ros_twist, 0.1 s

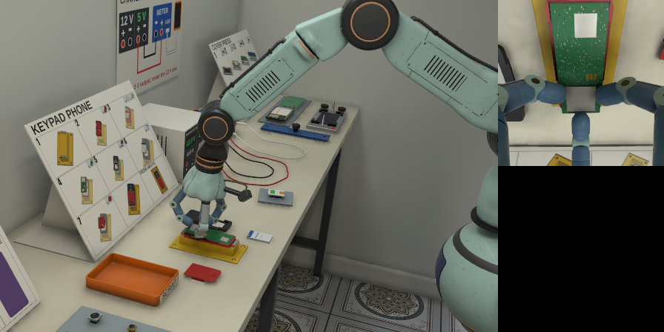R 563 196 38, 12 2 -99, 37 93 6, 27, tips 0 -24 133, 19 12 133, -16 9 130. Base. Camera 17 1185 654, 37 -85 -38, -90 -44 9

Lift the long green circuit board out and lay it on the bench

twist: {linear: {x: 0.000, y: 0.000, z: 0.027}, angular: {x: 0.00, y: 0.00, z: 0.00}}
gripper: {position: 0.024}
thumb: {thumb_x: 0.000, thumb_y: 0.000, thumb_z: 0.000}
index: {index_x: 0.009, index_y: 0.012, index_z: 0.006}
middle: {middle_x: -0.008, middle_y: 0.010, middle_z: 0.012}
cmd_vel: {linear: {x: 0.000, y: 0.000}, angular: {z: 0.00}}
